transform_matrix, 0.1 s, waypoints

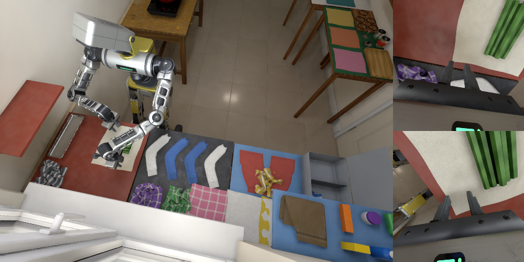R 345 -81 834, 0 0 -100, 99 -17 0, 39. L 575 71 894, 0 0 -100, -100 -6 0, 25. Base. Camera 781 557 1980, -43 -9 -90, -24 97 2
right matrix: 0.167 0.986 0.001 0.345 0.986 -0.167 -0.005 -0.081 -0.004 0.002 -1.000 0.834; gripper: 0.039
left matrix: 0.056 -0.998 0.001 0.575 -0.998 -0.056 -0.002 0.071 0.002 -0.001 -1.000 0.894; gripper: 0.025
base: 0.000 0.000 0.000

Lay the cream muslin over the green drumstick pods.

right matrix: 0.167 0.986 0.001 0.345 0.986 -0.167 -0.004 -0.080 -0.004 0.001 -1.000 0.834
left matrix: 0.061 -0.998 0.012 0.575 -0.998 -0.061 -0.007 0.071 0.007 -0.011 -1.000 0.867
